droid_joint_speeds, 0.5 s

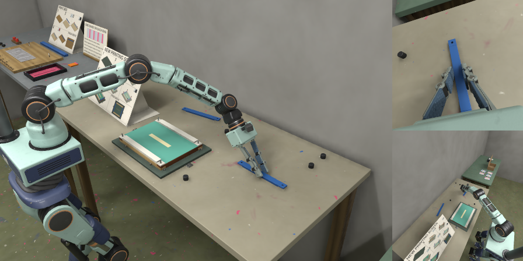R joints 29 70 -9 54 139 -40 -93, 584 -542 24, 1 -64 -76, -100 -1 0, 23. Torso joints 391. Base. Camera -310 -1213 879, 56 65 -52, 74 -67 -4

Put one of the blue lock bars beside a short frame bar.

[-0.07, -0.32, -0.06, 0.40, -0.02, 0.14, -0.03, 1.00, -0.003, 0.000, 0.000, 0.000]
